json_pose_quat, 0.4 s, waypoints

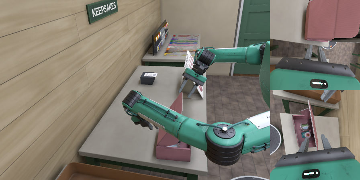R 526 -51 316, 49 33 -81, 86 -2 51, 44. L 669 151 244, -33 -37 -87, -94 9 32, 20. Base. Camera 561 943 861, 20 -86 -46, -98 -18 -8
{"right": {"position": [0.526, -0.051, 0.316], "rotation": [0.070, 0.646, 0.697, 0.303], "gripper": 0.044}, "left": {"position": [0.669, 0.151, 0.244], "rotation": [0.255, 0.673, -0.694, 0.018], "gripper": 0.020}, "base": [0.000, 0.000, 0.000]}

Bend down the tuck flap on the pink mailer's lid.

{"right": {"position": [0.541, -0.038, 0.287]}}
